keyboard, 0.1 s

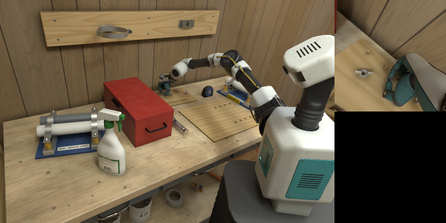R 27 652 1236, 0 100 0, -60 0 80, 4, tips 18 30 107, 19 56 108, 7 44 65, -10 41 59, -21 41 53. Base. Camera 666, 4 53 85, 100 -8 0

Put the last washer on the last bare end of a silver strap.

> d3 r22 s4 e1 x4 middle 0 1 0
